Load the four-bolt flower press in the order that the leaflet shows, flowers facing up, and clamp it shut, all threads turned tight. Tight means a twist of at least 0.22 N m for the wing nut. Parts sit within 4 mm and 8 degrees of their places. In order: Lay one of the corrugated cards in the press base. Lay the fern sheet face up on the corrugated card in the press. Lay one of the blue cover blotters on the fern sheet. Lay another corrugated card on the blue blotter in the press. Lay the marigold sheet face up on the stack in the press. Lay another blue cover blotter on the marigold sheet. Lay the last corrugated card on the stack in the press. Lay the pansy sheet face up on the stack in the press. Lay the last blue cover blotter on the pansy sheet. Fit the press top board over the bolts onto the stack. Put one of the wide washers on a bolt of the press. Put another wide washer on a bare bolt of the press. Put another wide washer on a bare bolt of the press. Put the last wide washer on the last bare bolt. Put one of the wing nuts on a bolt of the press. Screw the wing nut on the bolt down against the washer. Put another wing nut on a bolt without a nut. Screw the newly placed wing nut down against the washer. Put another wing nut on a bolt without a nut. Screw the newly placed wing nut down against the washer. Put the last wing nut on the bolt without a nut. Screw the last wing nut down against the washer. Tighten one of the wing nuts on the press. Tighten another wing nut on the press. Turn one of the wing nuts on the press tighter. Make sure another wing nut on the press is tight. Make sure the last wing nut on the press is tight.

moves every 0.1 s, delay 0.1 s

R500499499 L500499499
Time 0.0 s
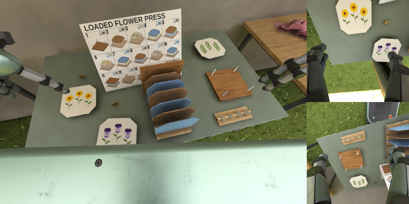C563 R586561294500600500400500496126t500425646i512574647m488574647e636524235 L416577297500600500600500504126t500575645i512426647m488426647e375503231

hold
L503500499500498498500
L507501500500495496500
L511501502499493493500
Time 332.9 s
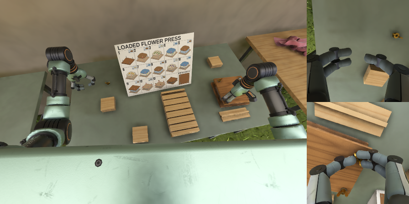C563 R606656332500600500409500459003t500488629i512505630m488512631e615607253 L402654351500600500592500538024t500521630i512480631m488480631e411614274

R500499500500556500500
R500499500500557500500
R500499500500556500500
R501499500500555500500
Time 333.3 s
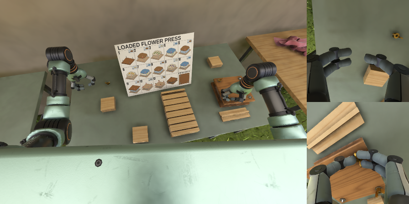C563 R606656332500600500409500541003t500488629i512505630m488512631e614607253 L402654351500600500592500538024t500521630i512480631m488480631e411614274

R501499500501556500500
R501499500501557500500
R501499499500557500500
R501499499500556500500
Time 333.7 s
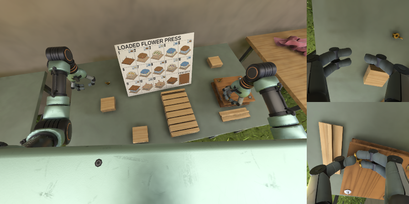C563 R606656332500600500469500595003t500488629i512505630m488512631e614607253 L402654351500600500592500538024t500521630i512480631m488480631e411614274

R501499499500557500500
R501499499500557500500
R501499499500557500500
R501499498500557500500
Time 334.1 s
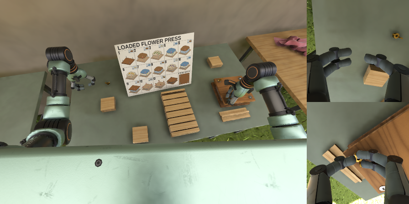C563 R606656332500600500541500591003t500488629i512505630m488512631e614607253 L402654351500600500592500538024t500521630i512480631m488480631e411614274

R501499498500556499500
R500499498500556499500
R500499498501556500500
R500499498501557500500
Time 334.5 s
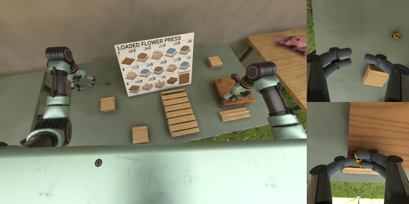C563 R606656332500600500598500520003t500488629i512505630m488512631e614607253 L402654351500600500592500538024t500521630i512480631m488480631e410614274

R499499498500557500500
R499499498500556500500
R499499498500557500500
R499499498500556500500t500507497m500489494
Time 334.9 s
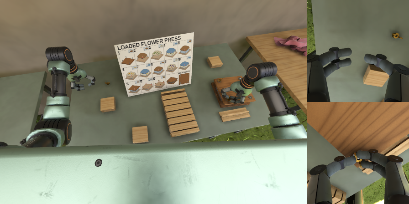C563 R606656332500600500586500449003t500488629i512505630m488512631e614607253 L402654351500600500592500538024t500521630i512480631m488480631e410614274

R498499498500540500500
R498499498500517500500
hold
R499499499499500500500
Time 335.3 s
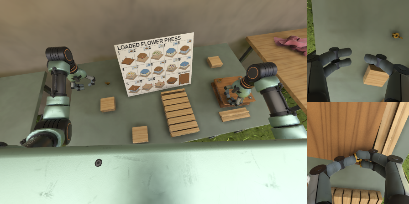C563 R606656332500600501536501407003t500488629i512505630m488512631e615606253 L402654351500600500592500538024t500521630i512480631m488480631e410614274

hold
hold
hold
hold
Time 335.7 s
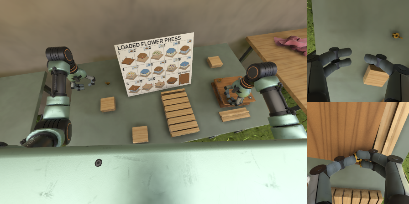C563 R606656332500600500535500406003t500488629i512505630m488512631e614607253 L402654351500600500592500538024t500521630i512480631m488480631e410614274

hold
hold
hold
hold
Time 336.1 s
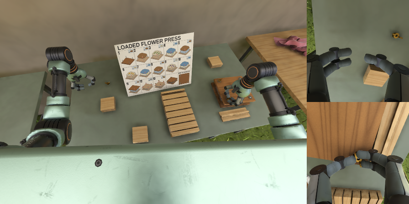C563 R606656332500600500536500407003t500488629i512505630m488512631e614607253 L402654351500600500592500538024t500521630i512480631m488480631e410614274

R499499499500492500500t500505497i500496497m500491494
R499497498500485500500t500502499i500498499m500496498
R499491498500482500500t500499500i500501500m500501500
R500485498500479500500t500498500i500502500m500503501
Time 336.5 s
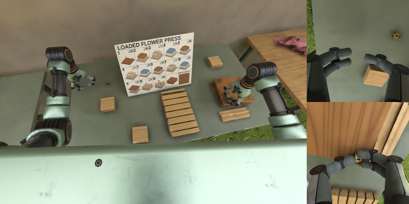C563 R606656332500600500546500411004t500488629i512506630m488511631e614607253 L402654351500600500592500538024t500521630i512480631m488480631e410614274

R501487498500467500500t500497500i500503500m500505501
R501495498500455500500t500493500i500510500m500508500
R500498499500448500500i500511501m500506500
R500499499500448500500m500503499
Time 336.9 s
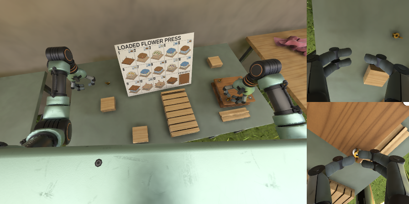C563 R606652332500600500576500435009t500485630i512508630m488514632e617604254 L402654351500600500592500538024t500521630i512480631m488480631e411614274

R500499499500448500500
R500499499500447500500
R500499499501446500500
R500499499501447500500
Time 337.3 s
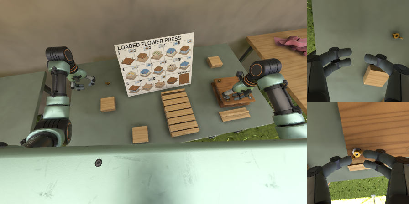C563 R606652332500600500600500508021t500480629i512518631m488518631e617604254 L402654351500600500592500538024t500521630i512480631m488480631e410614274

R500499499500447500500
R500499499500447500500
R500499499500447500500
R500499499500448500500
